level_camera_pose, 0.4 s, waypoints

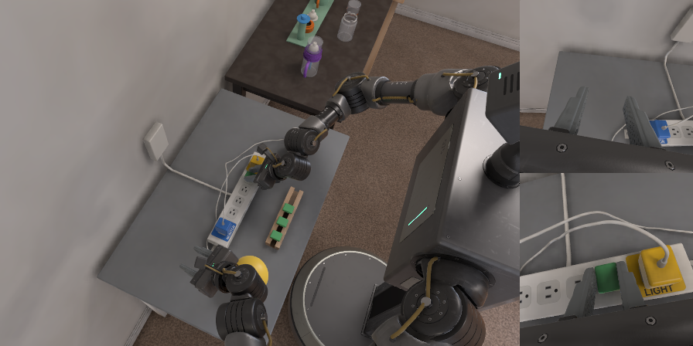R 12 1106 607, -61 74 27, 40 -1 92, 27. L -136 950 273, -68 58 45, 55 0 83, 45. Base. Camera 1176, 3 87 48, 100 -4 0
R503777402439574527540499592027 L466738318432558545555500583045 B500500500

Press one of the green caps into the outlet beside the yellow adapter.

R503779402439574527540500592000
